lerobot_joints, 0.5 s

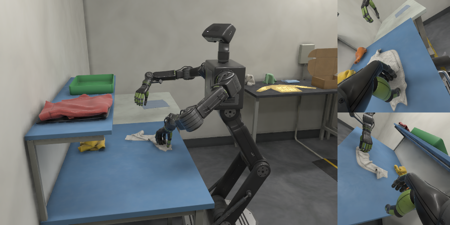R joints 49 68 -50 75 125 -67 -76, 495 -376 971, 11 22 -97, 40 88 25, 51, tips 15 14 124, 21 80 125, 4 80 125, -13 81 121, -28 82 110. L joints 65 42 -103 117 39 -36 31, 358 37 840, 2 -4 -100, -45 89 -5, 29, tips 15 -25 124, 21 -69 126, 4 -69 125, -13 -70 122, -28 -71 109. Torso joints 478. Base. Camera 446 1651 1574, -6 -95 -31, -100 7 -1
{"right_j1.pos": 48.6, "right_j2.pos": 67.7, "right_j3.pos": -49.9, "right_j4.pos": 74.6, "right_j5.pos": 124.8, "right_j6.pos": -67.1, "right_j7.pos": -75.6, "right_grip.pos": 53, "right_thumb_x.pos": 15.2, "right_thumb_y.pos": 13.7, "right_thumb_z.pos": 124.2, "right_index_x.pos": 21.2, "right_index_y.pos": 79.7, "right_index_z.pos": 125.3, "right_middle_x.pos": 3.6, "right_middle_y.pos": 79.9, "right_middle_z.pos": 125.4, "right_ring_x.pos": -12.7, "right_ring_y.pos": 80.8, "right_ring_z.pos": 121.5, "right_little_x.pos": -27.6, "right_little_y.pos": 82.3, "right_little_z.pos": 109.6, "left_j1.pos": 65.0, "left_j2.pos": 42.4, "left_j3.pos": -103.5, "left_j4.pos": 117.0, "left_j5.pos": 38.6, "left_j6.pos": -36.2, "left_j7.pos": 30.5, "left_grip.pos": 30, "left_thumb_x.pos": 14.7, "left_thumb_y.pos": -25.1, "left_thumb_z.pos": 124.1, "left_index_x.pos": 20.7, "left_index_y.pos": -69.1, "left_index_z.pos": 125.5, "left_middle_x.pos": 3.9, "left_middle_y.pos": -68.8, "left_middle_z.pos": 125.4, "left_ring_x.pos": -12.9, "left_ring_y.pos": -69.8, "left_ring_z.pos": 122.1, "left_little_x.pos": -27.8, "left_little_y.pos": -71.1, "left_little_z.pos": 109.3, "t1.pos": 477.5, "forward.pos": 0.0, "left.pos": 0.0, "turn_left.pos": 0.0}

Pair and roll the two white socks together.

{"right_j1.pos": 48.6, "right_j2.pos": 67.7, "right_j3.pos": -49.9, "right_j4.pos": 74.6, "right_j5.pos": 124.8, "right_j6.pos": -67.1, "right_j7.pos": -75.6, "right_grip.pos": 53, "right_thumb_x.pos": 15.5, "right_thumb_y.pos": 14.1, "right_thumb_z.pos": 124.2, "right_index_x.pos": 21.2, "right_index_y.pos": 79.9, "right_index_z.pos": 125.3, "right_middle_x.pos": 3.7, "right_middle_y.pos": 80.1, "right_middle_z.pos": 125.4, "right_ring_x.pos": -12.7, "right_ring_y.pos": 80.7, "right_ring_z.pos": 121.5, "right_little_x.pos": -27.6, "right_little_y.pos": 82.5, "right_little_z.pos": 109.6, "left_j1.pos": 64.5, "left_j2.pos": 42.1, "left_j3.pos": -103.5, "left_j4.pos": 116.4, "left_j5.pos": 38.2, "left_j6.pos": -35.8, "left_j7.pos": 30.4, "left_grip.pos": 30, "left_thumb_x.pos": 14.9, "left_thumb_y.pos": -24.9, "left_thumb_z.pos": 124.2, "left_index_x.pos": 20.7, "left_index_y.pos": -69.2, "left_index_z.pos": 125.5, "left_middle_x.pos": 4.0, "left_middle_y.pos": -68.9, "left_middle_z.pos": 125.4, "left_ring_x.pos": -12.9, "left_ring_y.pos": -69.8, "left_ring_z.pos": 122.1, "left_little_x.pos": -27.7, "left_little_y.pos": -71.5, "left_little_z.pos": 109.4, "t1.pos": 477.5, "forward.pos": 0.0, "left.pos": 0.0, "turn_left.pos": 0.0}
